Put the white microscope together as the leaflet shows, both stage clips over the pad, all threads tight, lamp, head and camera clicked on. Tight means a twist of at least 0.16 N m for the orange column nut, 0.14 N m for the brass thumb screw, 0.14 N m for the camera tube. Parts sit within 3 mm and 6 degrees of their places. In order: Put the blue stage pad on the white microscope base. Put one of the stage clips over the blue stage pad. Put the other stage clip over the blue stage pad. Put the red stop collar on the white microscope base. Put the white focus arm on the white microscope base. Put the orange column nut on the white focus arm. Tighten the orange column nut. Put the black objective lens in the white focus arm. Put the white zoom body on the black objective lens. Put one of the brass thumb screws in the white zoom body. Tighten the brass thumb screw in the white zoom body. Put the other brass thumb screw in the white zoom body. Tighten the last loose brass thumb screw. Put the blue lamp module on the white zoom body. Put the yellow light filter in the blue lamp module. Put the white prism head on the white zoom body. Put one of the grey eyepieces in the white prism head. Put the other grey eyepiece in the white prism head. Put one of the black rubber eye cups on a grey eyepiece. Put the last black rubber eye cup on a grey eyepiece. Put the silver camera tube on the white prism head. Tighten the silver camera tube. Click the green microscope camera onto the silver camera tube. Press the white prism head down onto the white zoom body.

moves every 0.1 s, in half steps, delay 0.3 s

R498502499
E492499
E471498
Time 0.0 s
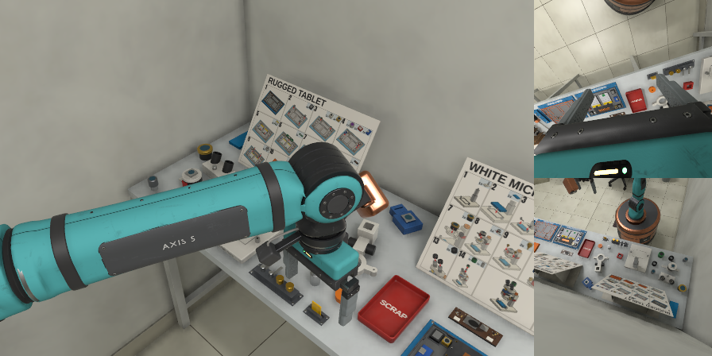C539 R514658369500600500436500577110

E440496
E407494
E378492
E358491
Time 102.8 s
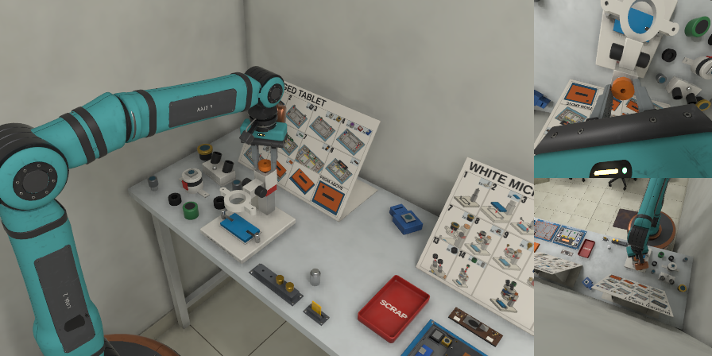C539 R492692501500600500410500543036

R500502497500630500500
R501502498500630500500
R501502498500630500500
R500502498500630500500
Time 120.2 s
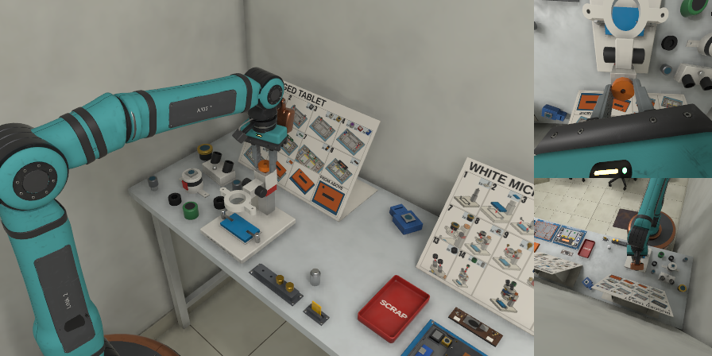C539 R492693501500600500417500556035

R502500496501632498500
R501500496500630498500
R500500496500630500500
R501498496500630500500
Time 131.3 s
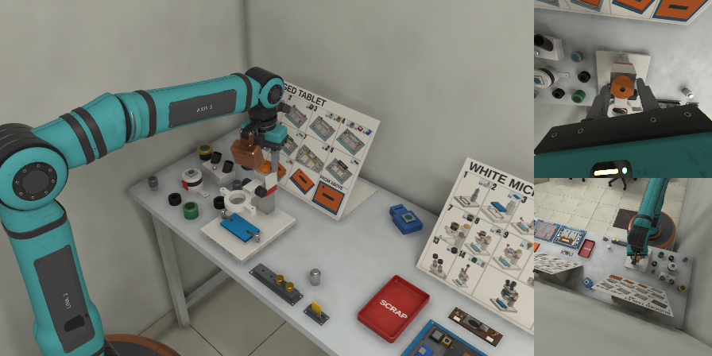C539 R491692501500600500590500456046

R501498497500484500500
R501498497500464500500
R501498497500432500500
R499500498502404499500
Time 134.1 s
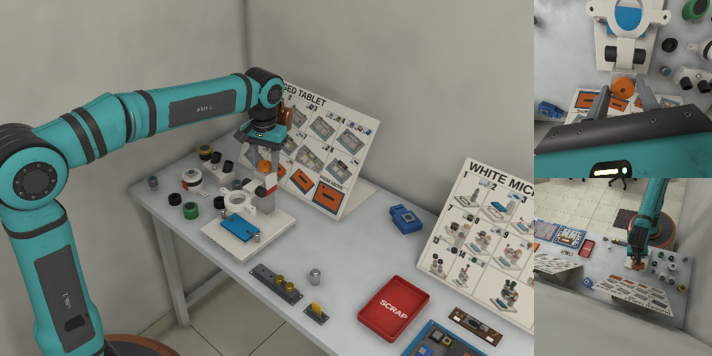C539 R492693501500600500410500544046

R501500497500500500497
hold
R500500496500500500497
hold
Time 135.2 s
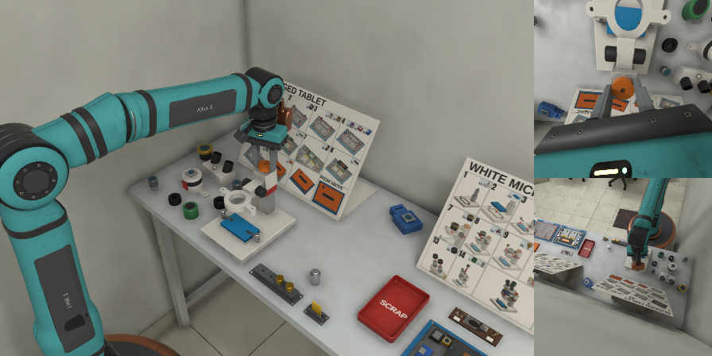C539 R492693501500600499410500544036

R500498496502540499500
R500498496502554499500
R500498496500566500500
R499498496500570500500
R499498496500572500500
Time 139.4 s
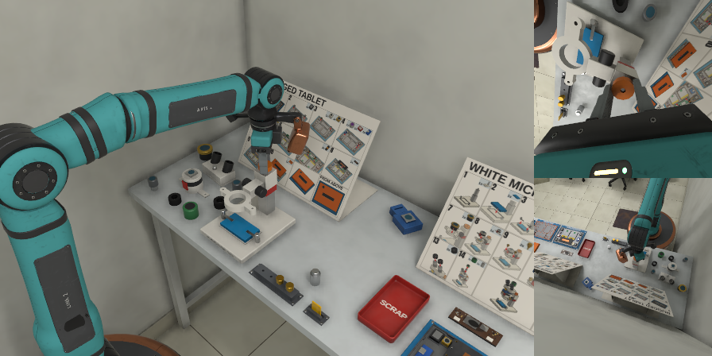C539 R492693501500600500516500599036

hold
hold
hold
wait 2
R499500496500502500500
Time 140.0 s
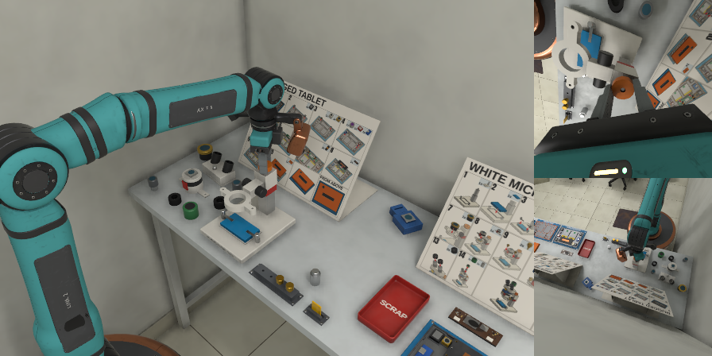C539 R492693501500600500521500598035

R499500496500504500500
hold
R499500496500504500500
R499500496500504500500
hold
R499500496500504500500
hold
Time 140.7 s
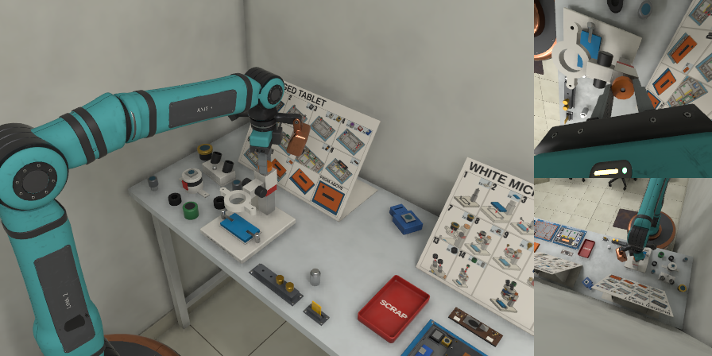C539 R492693501500600500523500597035

hold
hold
hold
hold
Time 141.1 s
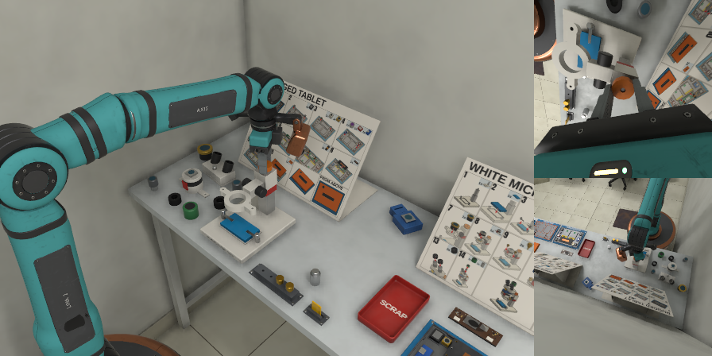C539 R492693501500600500524500597035

hold
R499500496500504500500
R500500498500506500500
hold
R499500496500506500500
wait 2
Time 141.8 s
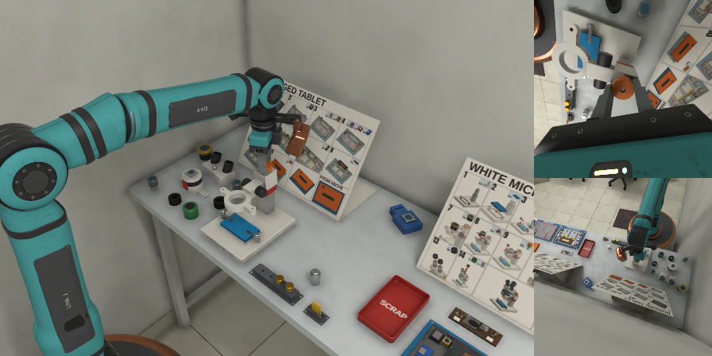C539 R492693501500600500525500597035

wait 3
R501500496500502500516
hold
R499500498500500500500
hold
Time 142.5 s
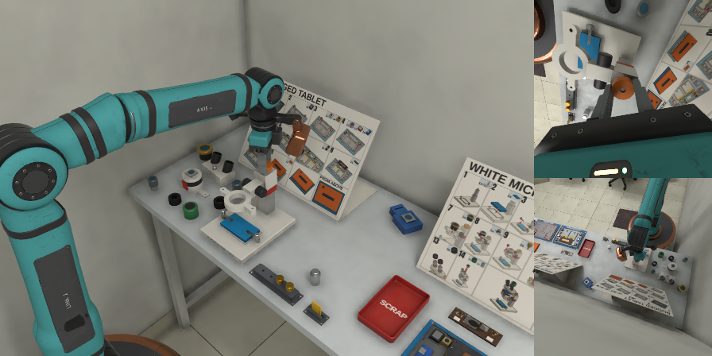C539 R492693501500600500526500597035

hold
hold
hold
R499484496
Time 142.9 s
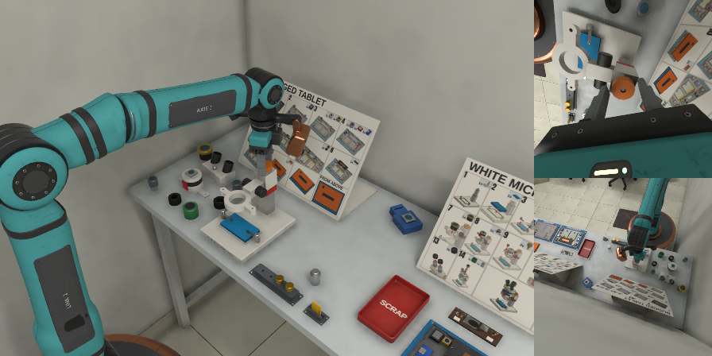C539 R492693501500600500526500597051

R499468498500500500514
R497452503500498500500
R490450511500492500500
R483462521500486500500
R475478533500480500500
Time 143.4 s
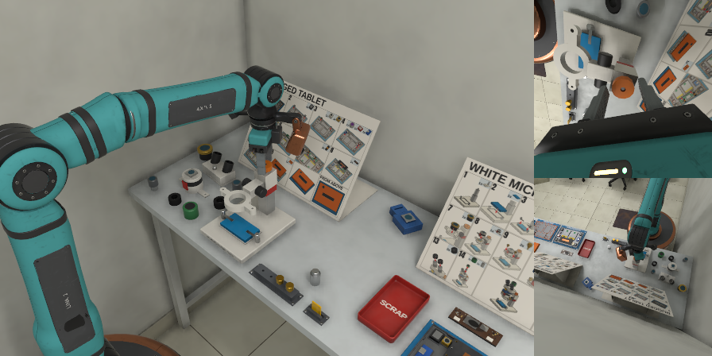C539 R492690501500600500526500597065

R465494545500472502500
R458500555502466502500
R453502564502462502500
R449502568502460502500
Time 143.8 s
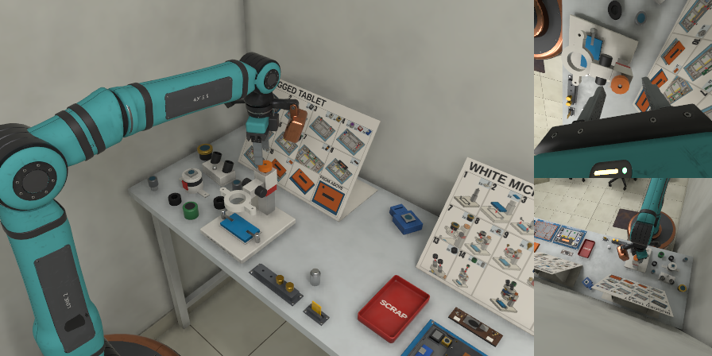C539 R489684504500600500519500598065

R449504571502458502500
R447506569502458502500
R449506571504458502500
R448506572504458501500
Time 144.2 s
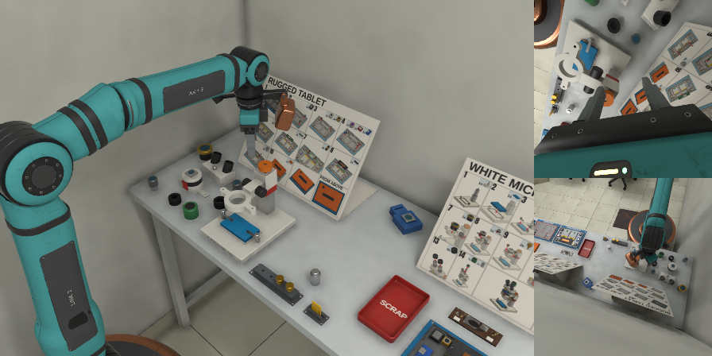C539 R481685516499600500496500600065

R445506575504458501500
R442510578504458501500
R438518587504458501500
R435526593504460501500
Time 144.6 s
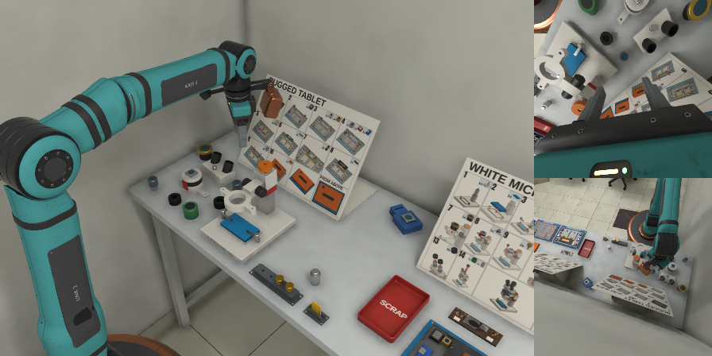C539 R473686528499600501472499596065

R432534596504464502500
R431540597505470503500
R431544596505474503500
R432544594505476503500
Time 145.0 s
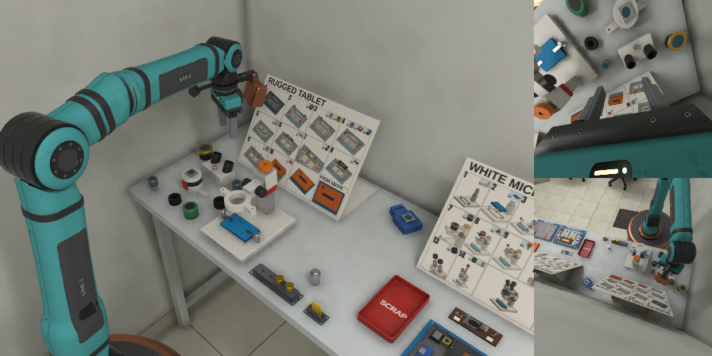C539 R464688541498600502452498588065

R436544590503478502500
R443546582503480502500
R452556569504484501500
R462566554504486501500
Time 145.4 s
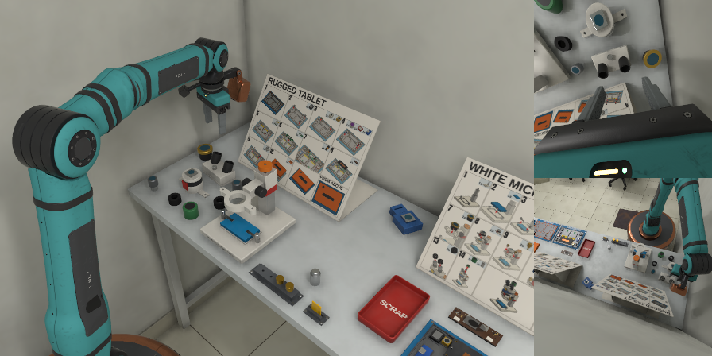C539 R452695558497600503438495578065

R474578536
R482584521
R489578511
R491566506
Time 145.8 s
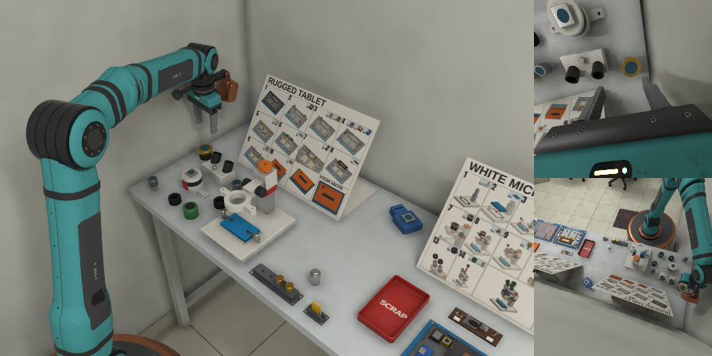C539 R443706571496600504429494571065

R493548504
R493532501
R496516499
R497508497
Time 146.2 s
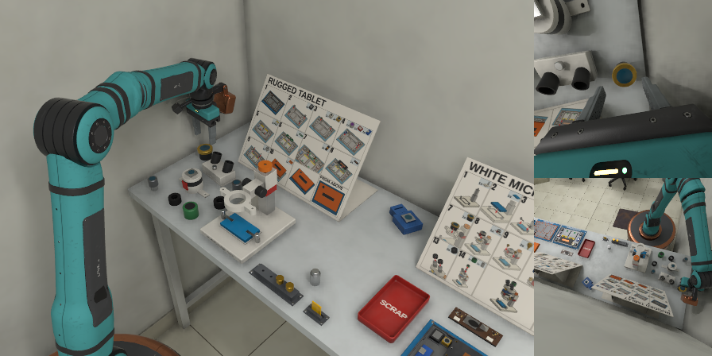C539 R441719574495600504429493570065

hold
R499502499
hold
hold
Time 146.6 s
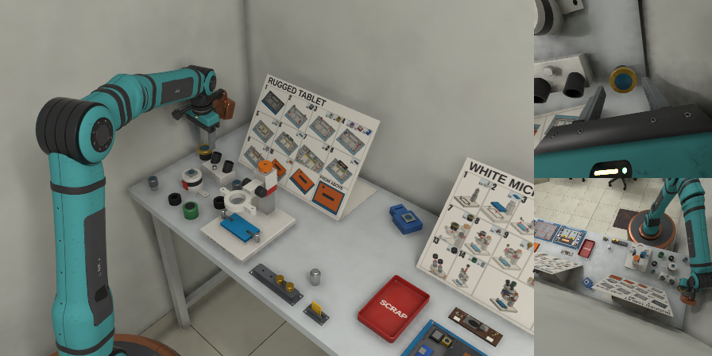C539 R441722574495600505429493570065

hold
hold
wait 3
R499506496500500500495
R499512496
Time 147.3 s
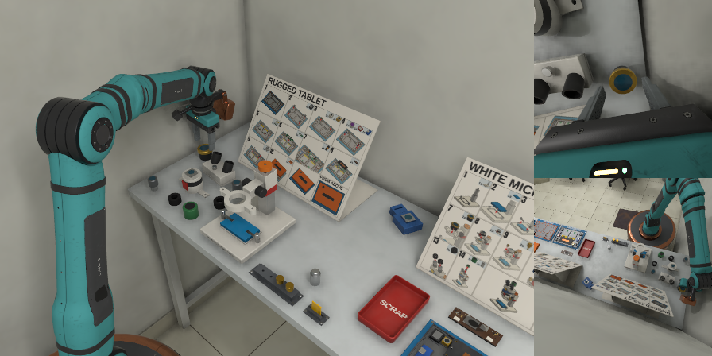C539 R440723574495600505429493570065

R497520497
R497520497
R497520497
R500516497
R500512497500498500503
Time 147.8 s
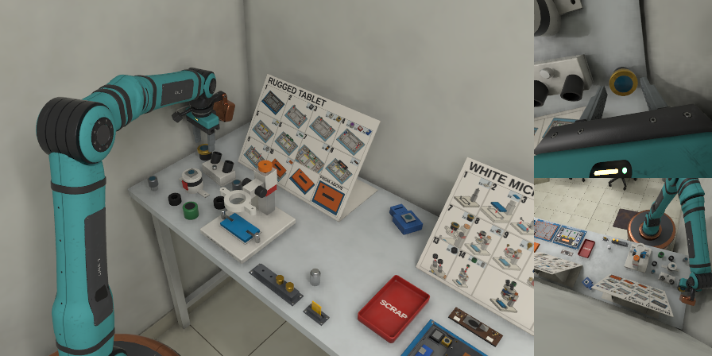C539 R440724574495600505429493570060

hold
R500500497500500500496
hold
hold
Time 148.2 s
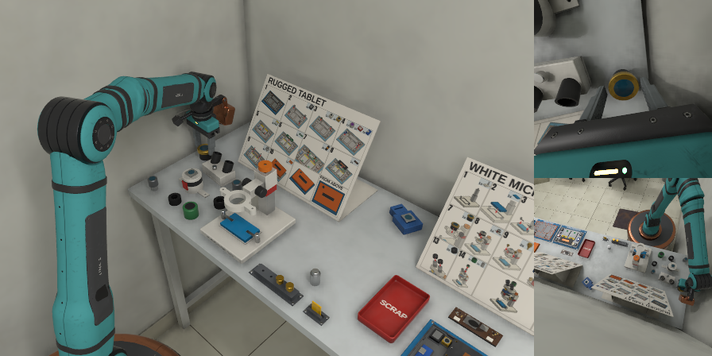C539 R440727574495600505429493570062

hold
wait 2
R499500499500500500496
hold
R499500499500500500496
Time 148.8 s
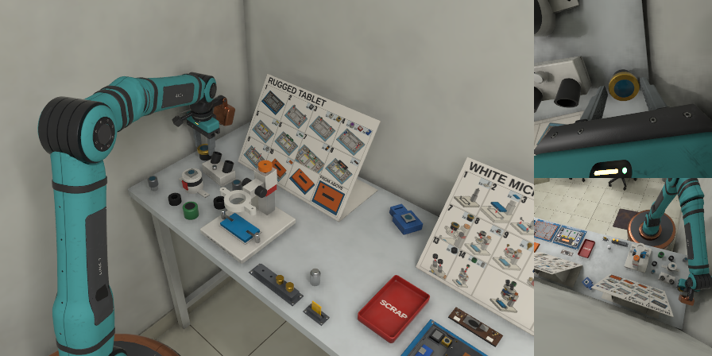C539 R440728574495600504429493570058

R500498497
R500498497500500500496
hold
R500498497500500500496
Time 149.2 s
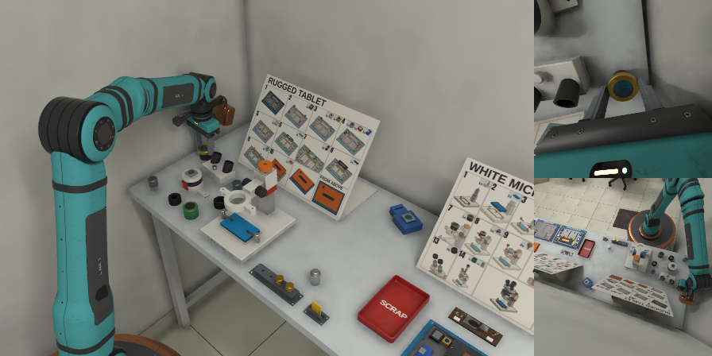C539 R440728574495600504429494570051

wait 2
R500482497
R501464496
R503440494
R503422492
R506412480
R506412463
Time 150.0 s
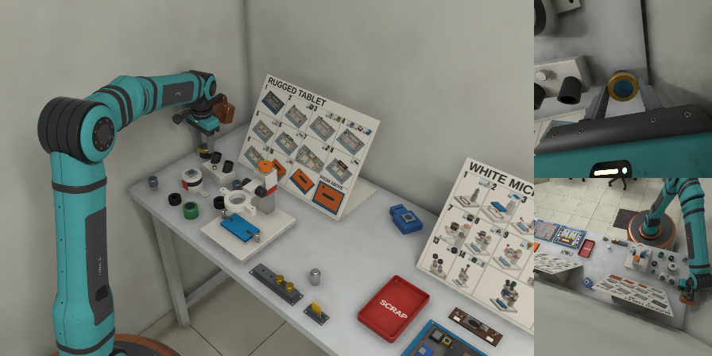C539 R440724574495600504429494570051

R509418444
R512428427
R514432411501500499500
R514436403
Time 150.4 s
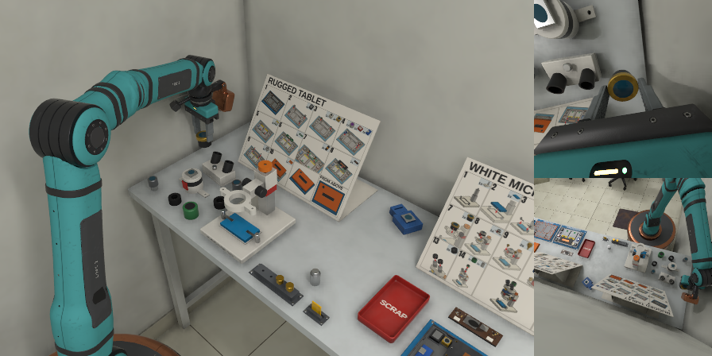C539 R441711571495600504429494570051

R512436398
R511438397
R511442397
R514448391500500500500
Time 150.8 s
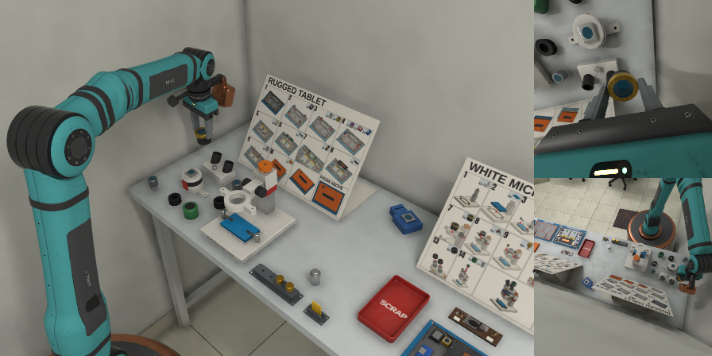C539 R444699554496600505429493570051

R521456390
R529464387
R539474389
R548482392
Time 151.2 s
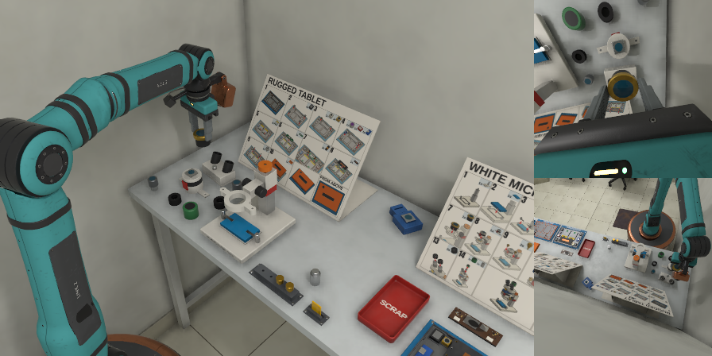C539 R446690537496600505429493570051

R553486392
R558490390
R559492392
R558496393
